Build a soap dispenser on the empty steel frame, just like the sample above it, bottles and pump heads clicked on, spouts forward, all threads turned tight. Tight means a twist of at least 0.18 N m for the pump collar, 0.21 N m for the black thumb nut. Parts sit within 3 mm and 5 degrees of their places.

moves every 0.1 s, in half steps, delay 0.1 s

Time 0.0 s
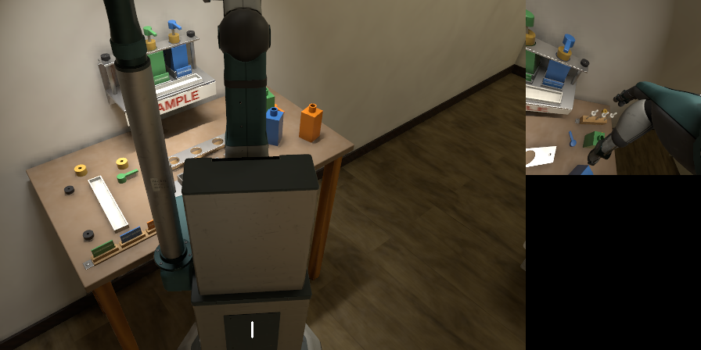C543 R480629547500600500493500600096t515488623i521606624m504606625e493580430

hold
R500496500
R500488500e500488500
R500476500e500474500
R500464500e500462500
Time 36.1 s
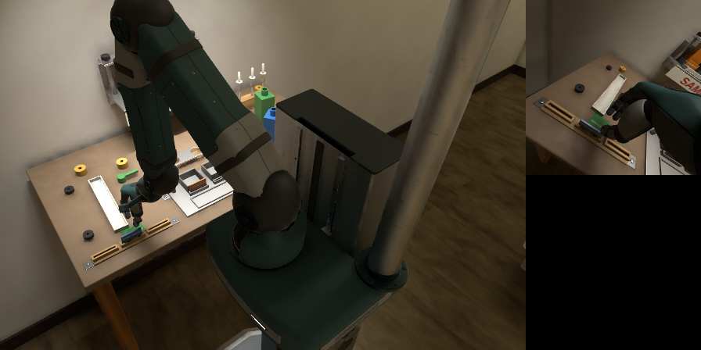C543 R418702423483598488439499579021t515529624i521565625m504565625e454564404

R494514487
R500510496
R499504498
hold
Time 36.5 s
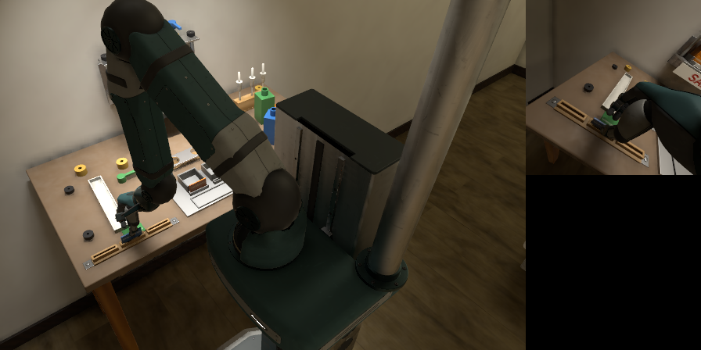C543 R417705420482597486439500579021t515529624i521565625m504565625e451567404

R500500500
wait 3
R504510495t500505500i500496500m500495500
R506518491498500501500
R503520493i500496500m500495500
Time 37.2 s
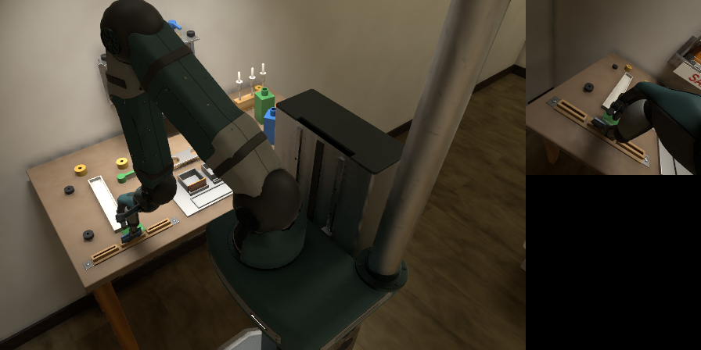C543 R417706420482597486439500579019t515530624i521564625m504564625e450568404

R501514497t500504500i500496500m500494500
Rt500504500i500496500m500494500
R500502500t500504500i500496500m500494500
Rt500504500i500495500m500499499
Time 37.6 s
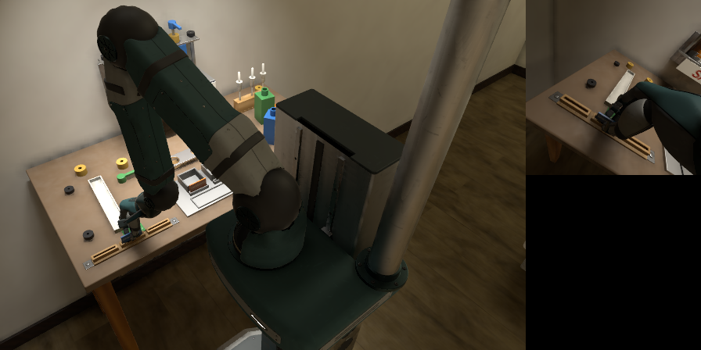C543 R417709419481597485439500579007t515536624i521559625m504557626e448571405

R500500500500500500500t500504500i500495500
R502500499t500504500i500495500
Rt500500499i500499500m501499500
Rt500504498i499496498m501497499
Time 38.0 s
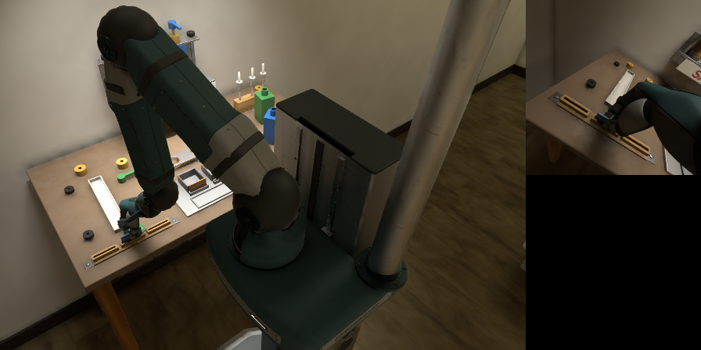C543 R417709419481597485439500579002t515539625i522555626m504557625e448571405

Rt501509496i499492496m500495498
Rt501512496i499490496m500495498
hold
R500496500
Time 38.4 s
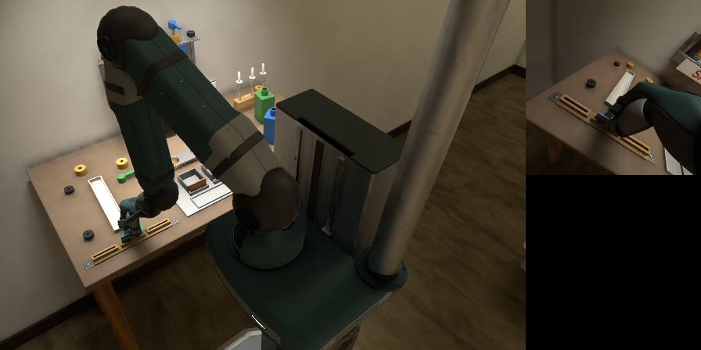C543 R417709419481597485439500579000t515540623i521555625m504556625e448571405

R493472504
R487450509
R476456515
R468476520
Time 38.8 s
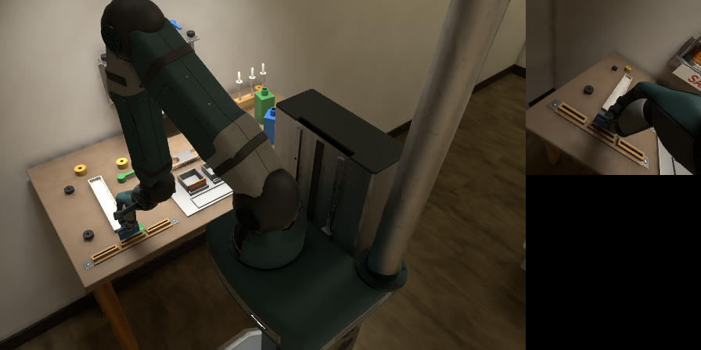C543 R415703420481597485439500579000t515540624i521554625m504555625e452566403

R471496518
R485508510
hold
R498502501
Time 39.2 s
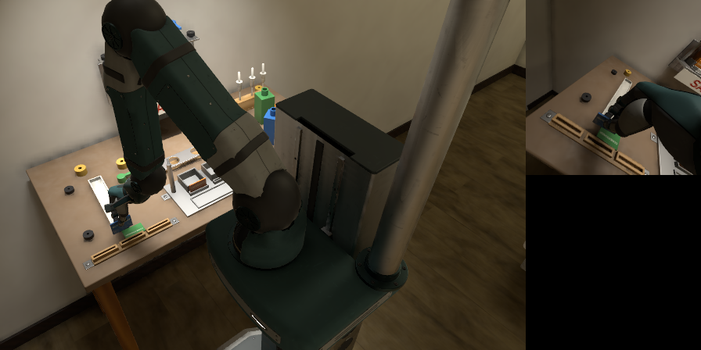C543 R410702423481597485439501579000t515541624i521554625m504555625e452565402

hold
R500500500
hold
B495500500
B486500500
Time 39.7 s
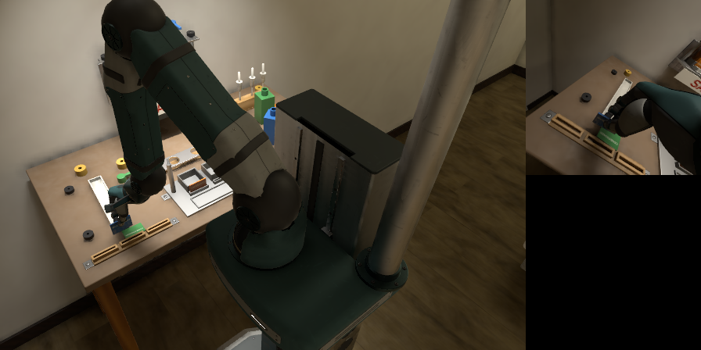C543 R410702423481597485439500579000t515541624i521554625m504555625e452565402

B476500500
B467500500
B458500500
B451500500
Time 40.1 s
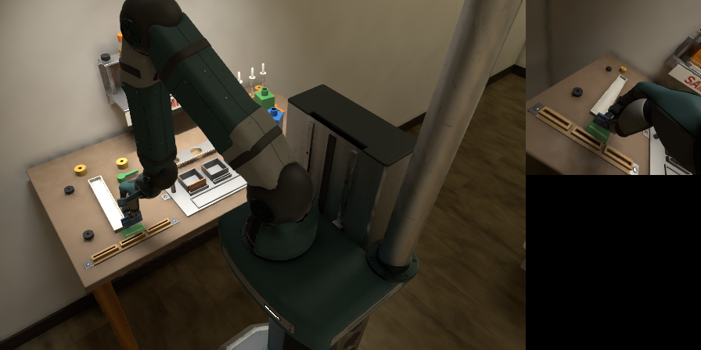C543 R418702429481597485439500579000t515541624i521554625m504555625e460565408

B444500500
B439500500
B435500500
B432500500
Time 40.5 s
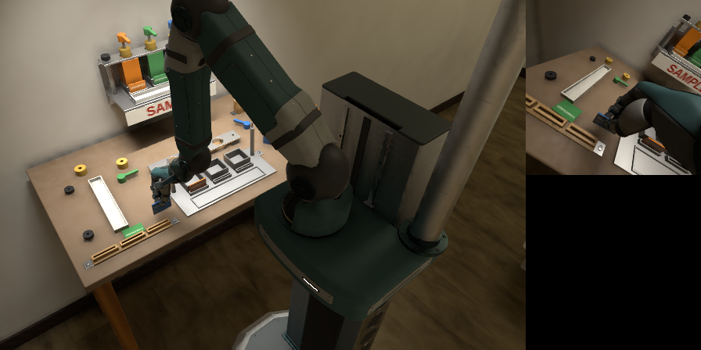C543 R436702443481597485439500579000t515541624i521554625m504555625e478565422

B431500500
B431500500
B434500500
B437500501
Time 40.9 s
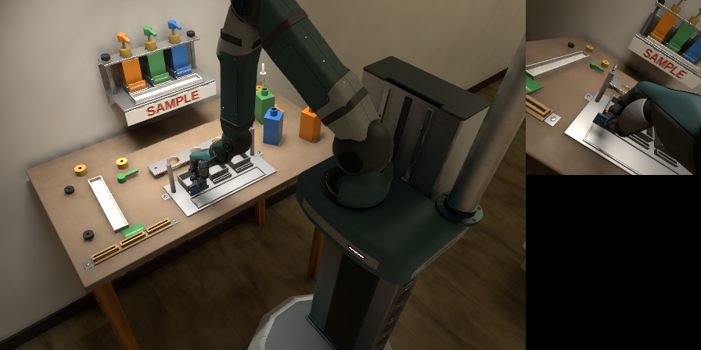C543 R460702461481597485439500579000t515541624i521554625m504555625e502565440

B441500501
B447500500
B454500500
B463500500
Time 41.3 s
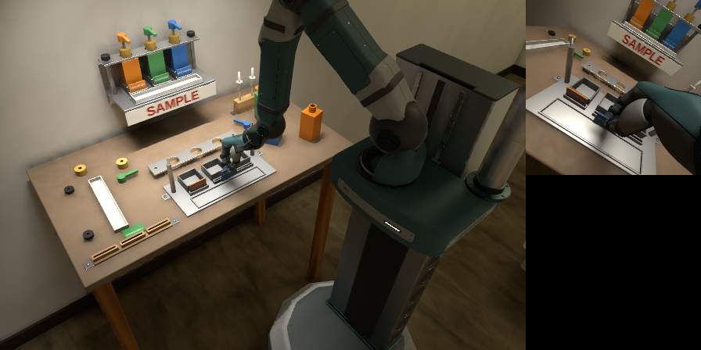C543 R480702477481597485439500579000t515541624i521554625m504555625e522565456

B472500500
B481500500
B490500500
hold
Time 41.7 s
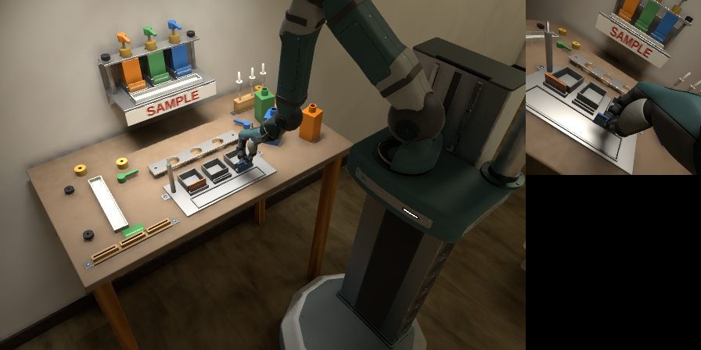C543 R491702485481597485439500579000t515541624i521554625m504555625e532565464

Rt502510497
hold
hold
hold
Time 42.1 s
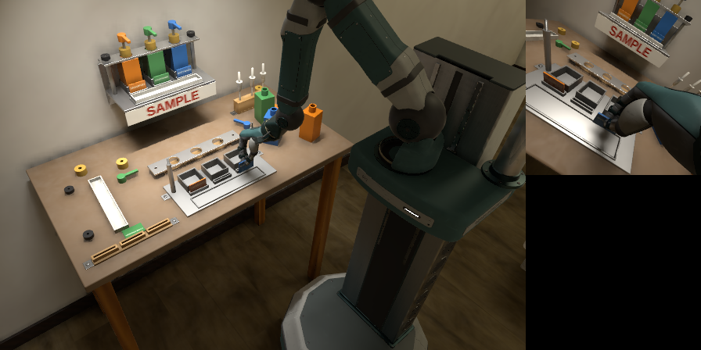C543 R491702485481597485439500579000t515540624i521554625m504555625e533565464

hold
R495500518500502500500
R492500536499506498500
R491504539499506498500
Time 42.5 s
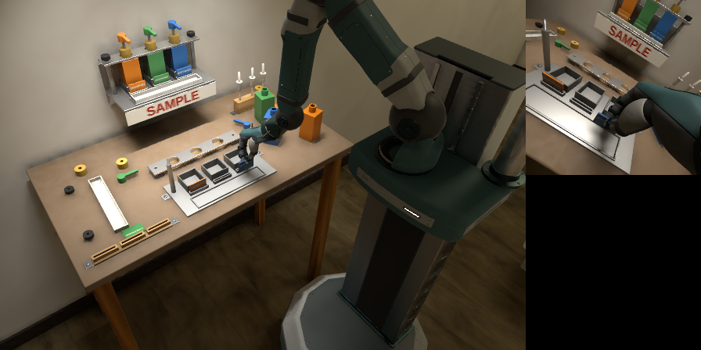C543 R490702487481597485440500580000t515541624i521554625m504555625e533565465

R493506530499504498500
R497508518
R501508509500502500500
R500506504
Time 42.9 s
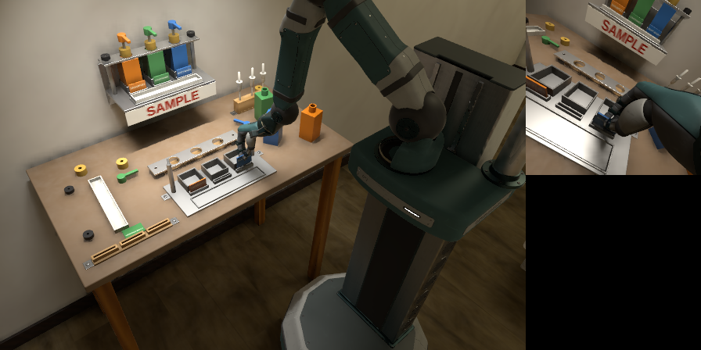C543 R489704493482597485442502582000t515541624i521554625m504555625e533567467

hold
hold
hold
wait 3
R500510500
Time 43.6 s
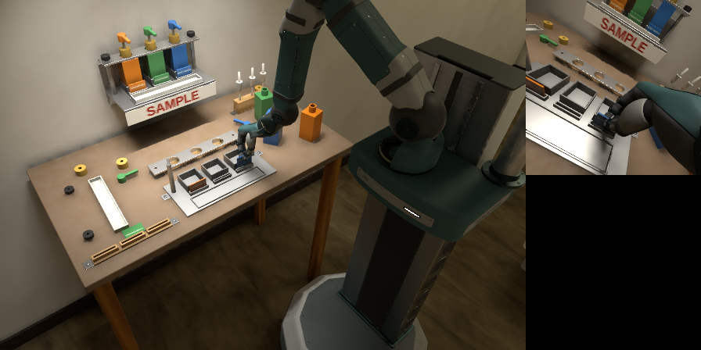C543 R489704493482597485443502582000t515541624i521554625m504555625e533567468

R502520499
R502520499
R500514500
hold
